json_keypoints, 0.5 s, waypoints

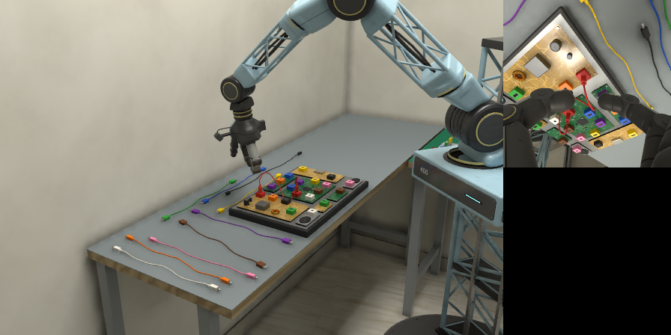R 583 -396 136, -15 -4 -99, -2 -100 4, 28, tips 0 -28 157, 30 124 157, 0 24 159, -30 123 158. Base. Camera 1036 1105 739, -27 -89 -36, -95 30 -3
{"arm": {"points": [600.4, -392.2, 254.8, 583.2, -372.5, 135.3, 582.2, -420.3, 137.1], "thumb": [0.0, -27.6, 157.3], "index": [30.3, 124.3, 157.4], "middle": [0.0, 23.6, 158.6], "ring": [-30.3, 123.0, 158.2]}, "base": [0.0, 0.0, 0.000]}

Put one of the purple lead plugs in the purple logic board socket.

{"arm": {"points": [680.8, -399.0, 222.4, 693.9, -385.7, 101.4, 671.4, -428.1, 103.8], "thumb": [0.0, -27.1, 158.2], "index": [30.3, 125.0, 156.8], "middle": [0.0, 24.4, 159.7], "ring": [-30.3, 124.2, 156.7]}, "base": [-0.1, 0.0, 0.000]}
